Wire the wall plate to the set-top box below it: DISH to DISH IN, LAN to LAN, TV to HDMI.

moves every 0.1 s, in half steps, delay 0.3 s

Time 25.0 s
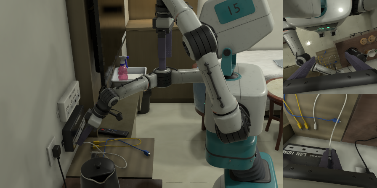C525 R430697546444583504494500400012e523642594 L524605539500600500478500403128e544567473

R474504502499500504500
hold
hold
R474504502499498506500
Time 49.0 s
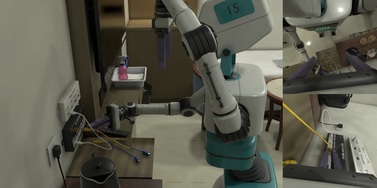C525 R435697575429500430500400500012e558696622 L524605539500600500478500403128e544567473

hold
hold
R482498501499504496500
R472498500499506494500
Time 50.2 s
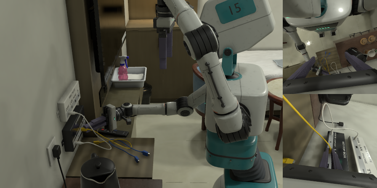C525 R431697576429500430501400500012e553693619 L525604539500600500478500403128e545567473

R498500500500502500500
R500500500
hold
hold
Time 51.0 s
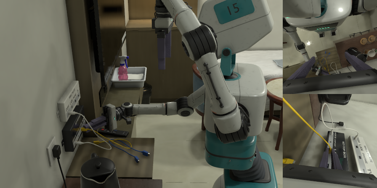C525 R431697575429500430500400500012e554694619 L524605539500600500478500403128e544567473

R502500500
hold
R502500502
R516500516
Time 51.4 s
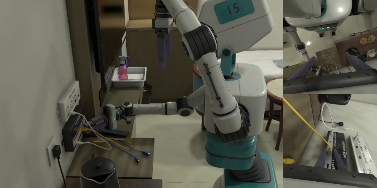C525 R431697576429500430500400500027e554694619 L524605539500600500478500403128e544567473

R530502530502500500500
R538506541518496499500e532492554
R538508543538492499500
R529512532554488496500
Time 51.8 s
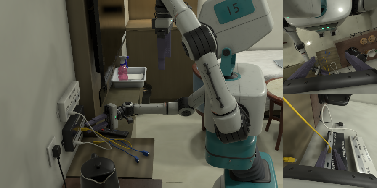C525 R433697578429501430500400500027e555694621 L524605539500600500478500403128e544567473

R517514520566486495500
R510516517570486496500
R508518517572486496500
R508522515572486496500
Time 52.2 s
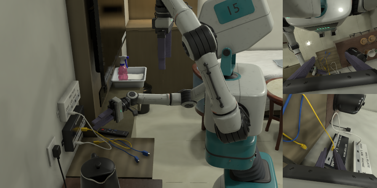C525 R440699585432519429499403475027e560689634 L524605539500600500478500403128e544567473

R506522515572486498500
R506526513572488498500
R506524511571490500500
R505526509569490500500
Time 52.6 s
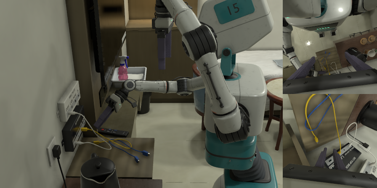C525 R442704589441560446504435424027e555675642 L524605539500600500478500403128e544567473

R503530510563490501500
R501532506545494502500
R501530504526498500500e486494488
R500518502512498500500
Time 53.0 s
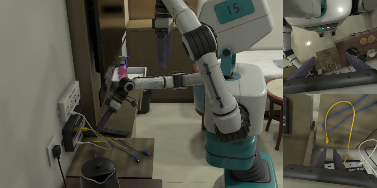C525 R443709591443580479511482402027e548667640 L524605539500600500478500403128e544567473

R500506500
hold
hold
R494514499500502498500
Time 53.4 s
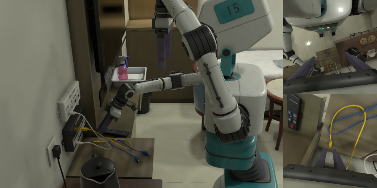C525 R443714592443582493513500401027e545665638 L524605539500600500478500403128e544567473

R490530497500504498500
R490542497498504500500
R490544499
R494536499
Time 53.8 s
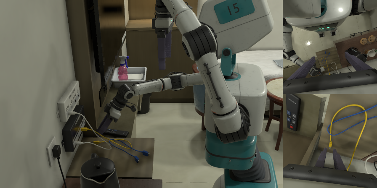C525 R442717592444582493513500401027e545666637 L524605539500600500478500403128e544567473

R498526498
R498518500
R500516502500500500473
R500508500
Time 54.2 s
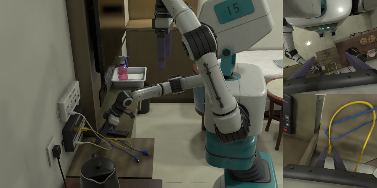C525 R441725592443582493511499401027e544669634 L524605539500600500478500403128e544567473

hold
hold
hold
hold
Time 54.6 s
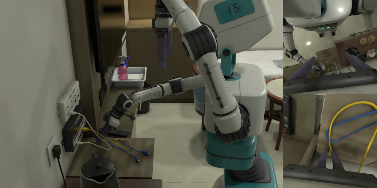C525 R440727592443582493511500401012e544671633 L524605539500600500478500403128e544567473

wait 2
R501482496
R501458492498500498500
R502424486490502499500
R506404473477504497500
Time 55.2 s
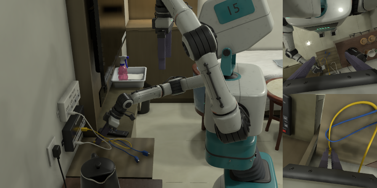C525 R440727592443582493511500401012e544671633 L524605539500600500478500403128e544567473

R507398465457506496500e503474518
R506400459439506495500e511486521
R504404457431506496500e517502518
R503408453429506498500
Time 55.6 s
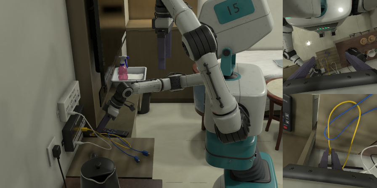C525 R441710587444581484509487401012e544666635 L524605539500600500478500403128e544567473

R503410449429508498500
R501412449429508498500
R497416452429508500500
R494422454428508502500
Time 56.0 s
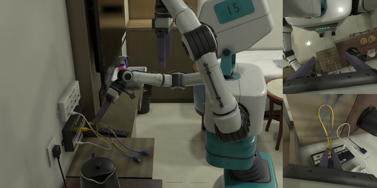C525 R443691579445569452504445416012e546666639 L524605539500600500478500403128e544567473

R490430455430508504500
R486440460432508504500
R479448467444506504500
R472458476458506504500
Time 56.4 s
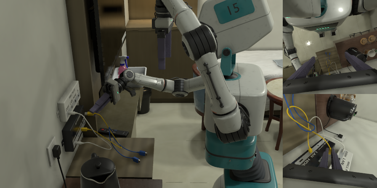C525 R442671567441531425499407463012e549675637 L524605539500600500478500403128e544567473

R469472484478504501500
R471488492
R483494496500500500500
hold
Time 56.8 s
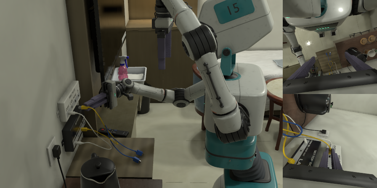C525 R437661561438501422499400500012e550685627 L524605539500600500478500403128e544567473

hold
hold
hold
hold
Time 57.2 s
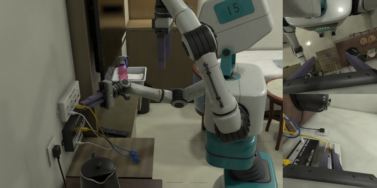C525 R434659560437500422499400501012e547684624 L524605539500600500478500403128e544567473

hold
hold
hold
R488500502
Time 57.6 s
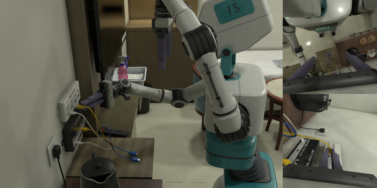C525 R434659560437500422499400500012e547684624 L524605539500600500478500403128e544567473

R478500501
R478500501
R482500501500500502500
R484500500
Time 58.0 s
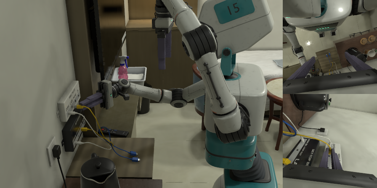C525 R433659560438500422499400500012e546683623 L524605539500600500478500403128e544567473

R484500500
R486498500
hold
hold
